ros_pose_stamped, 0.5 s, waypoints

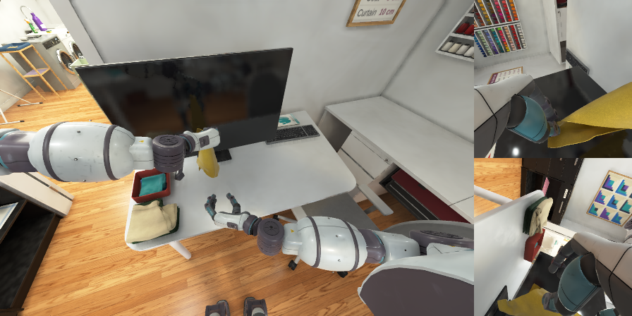R 427 29 463, 95 18 -26, -19 98 0, 42, tips 21 27 153, 30 89 154, 6 89 155. L 638 80 648, 90 18 -39, -19 98 0, 0, tips 21 -49 154, 29 -63 155, 8 -61 155. Base. Head -5 48. Camera 104 -7 1073, 67 -6 -74, -9 -100 0
right_pose: {position: {x: 0.4267, y: 0.0294, z: 0.4632}, orientation: {x: -0.074, y: 0.790, z: 0.056, w: 0.606}}
right_gripper: {position: 0.0416}
right_thumb: {thumb_x: 0.0211, thumb_y: 0.0271, thumb_z: 0.1527}
right_index: {index_x: 0.0301, index_y: 0.0892, index_z: 0.1544}
right_middle: {middle_x: 0.0060, middle_y: 0.0890, middle_z: 0.1545}
left_pose: {position: {x: 0.6379, y: 0.0801, z: 0.6479}, orientation: {x: -0.082, y: 0.831, z: 0.052, w: 0.548}}
left_gripper: {position: 0.0000}
left_thumb: {thumb_x: 0.0209, thumb_y: -0.0492, thumb_z: 0.1537}
left_index: {index_x: 0.0294, index_y: -0.0632, index_z: 0.1551}
left_middle: {middle_x: 0.0085, middle_y: -0.0615, middle_z: 0.1547}
base: {forward: 0.0000, left: 0.0000, turn_left: 0.000}
head: {pan: -0.086, tilt: 0.836}

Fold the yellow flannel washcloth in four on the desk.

right_pose: {position: {x: 0.4268, y: 0.0286, z: 0.4623}, orientation: {x: -0.075, y: 0.790, z: 0.056, w: 0.606}}
right_thumb: {thumb_x: 0.0213, thumb_y: 0.0268, thumb_z: 0.1527}
right_index: {index_x: 0.0300, index_y: 0.0892, index_z: 0.1543}
right_middle: {middle_x: 0.0060, middle_y: 0.0891, middle_z: 0.1545}
left_pose: {position: {x: 0.6402, y: 0.0839, z: 0.6539}, orientation: {x: -0.097, y: 0.796, z: 0.071, w: 0.593}}
left_thumb: {thumb_x: 0.0256, thumb_y: -0.0862, thumb_z: 0.1362}
left_index: {index_x: 0.0284, index_y: -0.0370, index_z: 0.1427}
left_middle: {middle_x: 0.0074, middle_y: -0.0489, middle_z: 0.1476}
base: {forward: -0.0001, left: 0.0000, turn_left: 0.000}
head: {pan: -0.079, tilt: 0.836}
